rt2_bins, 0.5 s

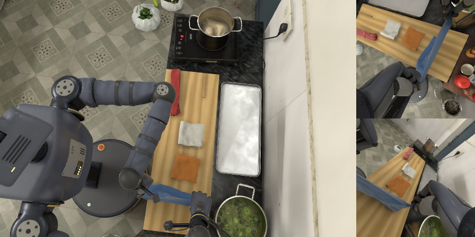R 562 -93 964, 2 0 -100, 3 100 0, 0, tips 13 39 125, 17 48 125, 7 45 62, -10 43 56, -22 42 51. L 341 -92 961, -25 -56 -79, -44 -66 61, 0, tips 15 -40 125, 17 -52 126, 7 -45 63, -10 -43 56, -22 -42 51. Base. Camera 484 -89 2007, -2 31 -95, 99 11 1

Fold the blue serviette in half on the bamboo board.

0 127 107 109 127 120 128 255 128 128 128 128 128 128 128 128 128 128 128 128 128 128 128 129 107 110 129 127 123 255 128 128 128 128 128 128 128 128 128 128 128 128 128 128 128 128 128 128
